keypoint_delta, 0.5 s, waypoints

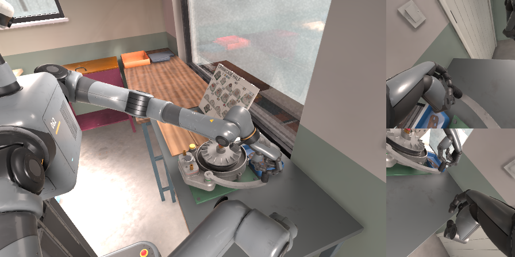R 154 568 268, 0 100 -2, 70 1 71, 7, tips 17 30 107, 25 63 109, 6 44 75, -13 41 66. L 208 557 499, 2 100 -3, -96 3 28, 0, tips 18 -39 105, 25 -54 107, 6 -44 75, -13 -40 67. Base. Camera 702, -5 58 82, 100 8 0

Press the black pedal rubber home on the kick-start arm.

R498500500497501497504501503t500500500i500500500m500500500r500500499 L505527497492500507493502507t501492497i499509496m500500494r500500495 B500500500
